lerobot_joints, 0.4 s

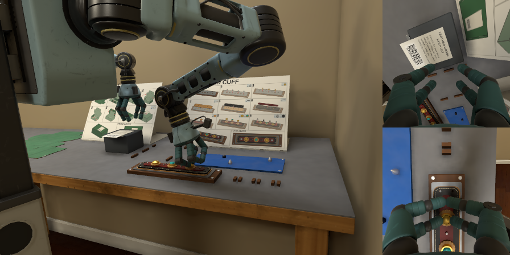R joints 81 25 -115 116 -116 87 77, 343 -115 28, 12 -31 -94, -93 -36 0, 0, tips 19 -8 108, 19 7 108, -19 13 108, -19 -13 108. L joints 84 75 -93 121 -96 84 48, 397 294 140, 0 0 -100, 100 2 0, 40, tips 19 28 131, 19 -28 131, -19 -28 131, -19 28 131. Torso joints 721. Base. Camera -165 -610 293, 69 70 -20, 70 -71 -6
{"right_j1.pos": 81.2, "right_j2.pos": 25.0, "right_j3.pos": -115.1, "right_j4.pos": 116.5, "right_j5.pos": -115.9, "right_j6.pos": 87.1, "right_j7.pos": 77.2, "right_grip.pos": 0, "right_thumb_x.pos": 18.6, "right_thumb_y.pos": -7.5, "right_thumb_z.pos": 108.4, "right_index_x.pos": 18.6, "right_index_y.pos": 6.7, "right_index_z.pos": 108.0, "right_middle_x.pos": -18.6, "right_middle_y.pos": 13.3, "right_middle_z.pos": 107.9, "right_ring_x.pos": -18.6, "right_ring_y.pos": -12.9, "right_ring_z.pos": 108.0, "left_j1.pos": 84.0, "left_j2.pos": 74.9, "left_j3.pos": -92.6, "left_j4.pos": 121.1, "left_j5.pos": -95.7, "left_j6.pos": 83.7, "left_j7.pos": 47.7, "left_grip.pos": 36, "left_thumb_x.pos": 18.6, "left_thumb_y.pos": 28.0, "left_thumb_z.pos": 131.0, "left_index_x.pos": 18.6, "left_index_y.pos": -28.1, "left_index_z.pos": 131.3, "left_middle_x.pos": -18.6, "left_middle_y.pos": -27.8, "left_middle_z.pos": 131.4, "left_ring_x.pos": -18.6, "left_ring_y.pos": 27.9, "left_ring_z.pos": 131.3, "t1.pos": 720.8, "forward.pos": 0.0, "left.pos": 0.0, "turn_left.pos": 0.0}

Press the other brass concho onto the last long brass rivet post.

{"right_j1.pos": 81.6, "right_j2.pos": 24.2, "right_j3.pos": -114.8, "right_j4.pos": 116.8, "right_j5.pos": -115.4, "right_j6.pos": 88.6, "right_j7.pos": 78.1, "right_grip.pos": 0, "right_thumb_x.pos": 18.6, "right_thumb_y.pos": -7.1, "right_thumb_z.pos": 107.3, "right_index_x.pos": 18.6, "right_index_y.pos": 6.6, "right_index_z.pos": 106.9, "right_middle_x.pos": -18.6, "right_middle_y.pos": 8.3, "right_middle_z.pos": 107.9, "right_ring_x.pos": -18.6, "right_ring_y.pos": -7.7, "right_ring_z.pos": 108.0, "left_j1.pos": 84.1, "left_j2.pos": 75.1, "left_j3.pos": -92.6, "left_j4.pos": 121.4, "left_j5.pos": -95.7, "left_j6.pos": 83.7, "left_j7.pos": 47.8, "left_grip.pos": 36, "left_thumb_x.pos": 18.6, "left_thumb_y.pos": 28.4, "left_thumb_z.pos": 131.0, "left_index_x.pos": 18.6, "left_index_y.pos": -28.2, "left_index_z.pos": 131.2, "left_middle_x.pos": -18.6, "left_middle_y.pos": -27.6, "left_middle_z.pos": 131.3, "left_ring_x.pos": -18.6, "left_ring_y.pos": 28.0, "left_ring_z.pos": 131.2, "t1.pos": 721.1, "forward.pos": 0.0, "left.pos": -0.1, "turn_left.pos": 0.0}
